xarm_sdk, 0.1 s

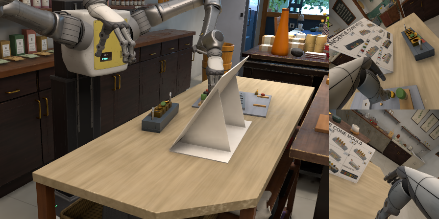R 560 -451 1144, 0 0 -100, 100 0 0, 104, tips 9 -10 133, 25 112 135, 6 113 135, -11 113 131. L 566 149 923, 0 0 -100, -64 77 0, 17, tips 15 -27 134, 16 -74 135, 6 -47 80, -11 -43 71. Base. Camera 1300 -1254 1337, -54 78 -31, 81 58 4
right.set_servo_cartesian([560.3, -450.6, 1144.4, -179.9, 0.0, 90.2])
right.set_gripper_position(850)
right.move_thumb(8.8, -10.0, 133.1)
right.move_index(24.9, 112.3, 134.9)
right.move_middle(6.5, 112.7, 135.3)
right.move_ring(-11.4, 113.1, 131.3)
left.set_servo_cartesian([566.1, 148.9, 923.3, 179.7, 0.0, -140.2])
left.set_gripper_position(138)
left.move_thumb(14.8, -27.5, 134.2)
left.move_index(16.1, -74.3, 135.2)
left.move_middle(6.4, -46.7, 79.9)
left.move_ring(-10.5, -43.3, 71.0)
base.move(0.0, 0.0, 0.0)

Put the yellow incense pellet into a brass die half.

right.set_servo_cartesian([560.9, -450.3, 1144.2, -179.9, 0.0, 90.2])
right.move_thumb(8.8, -9.9, 133.1)
right.move_index(24.9, 112.2, 134.9)
right.move_middle(6.5, 112.7, 135.4)
right.move_ring(-11.4, 113.0, 131.4)
left.set_servo_cartesian([572.5, 165.7, 899.5, 179.7, 0.2, -143.2])
left.move_thumb(14.7, -27.1, 134.2)
left.move_index(15.8, -73.8, 135.2)
left.move_middle(6.2, -47.0, 80.3)
left.move_ring(-10.5, -43.3, 70.6)
